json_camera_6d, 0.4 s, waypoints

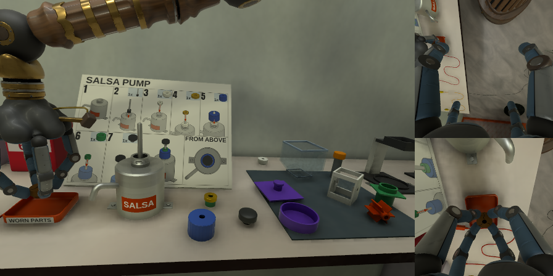R -344 99 437, -6 96 28, -67 16 -72, 29, tips 0 -23 178, 25 0 178, 0 26 178, -24 0 178. L -341 -67 63, -8 93 36, 79 28 -55, 195, tips 0 110 179, 110 0 179, 0 -110 179, -110 0 179. Base. Camera 1062, 7 -96 -28
{"right": {"position": [-0.344, 0.099, 0.437], "rotation": [0.736, 0.231, -0.636, -0.674, 0.163, -0.721], "gripper": 0.029, "thumb": [0.000, -0.023, 0.178], "index": [0.025, 0.000, 0.178], "middle": [0.000, 0.026, 0.178], "ring": [-0.024, 0.000, 0.178]}, "left": {"position": [-0.341, -0.067, 0.063], "rotation": [0.612, -0.239, 0.754, 0.787, 0.276, -0.552], "gripper": 0.195, "thumb": [0.000, 0.110, 0.179], "index": [0.110, 0.000, 0.179], "middle": [0.000, -0.110, 0.179], "ring": [-0.110, 0.000, 0.179]}, "base": [0.000, 0.000, 0.000]}

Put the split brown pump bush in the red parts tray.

{"right": {"position": [-0.345, 0.104, 0.443], "rotation": [0.735, 0.234, -0.636, -0.674, 0.162, -0.720], "gripper": 0.015, "thumb": [0.000, 0.007, 0.159], "index": [-0.015, 0.000, 0.150], "middle": [0.001, -0.017, 0.148], "ring": [0.016, 0.000, 0.148]}, "left": {"position": [-0.342, -0.067, 0.063], "rotation": [0.612, -0.239, 0.754, 0.787, 0.277, -0.551], "gripper": 0.195, "thumb": [0.000, 0.110, 0.179], "index": [0.110, 0.000, 0.179], "middle": [0.000, -0.110, 0.179], "ring": [-0.110, 0.000, 0.179]}, "base": [0.000, -0.001, 0.000]}
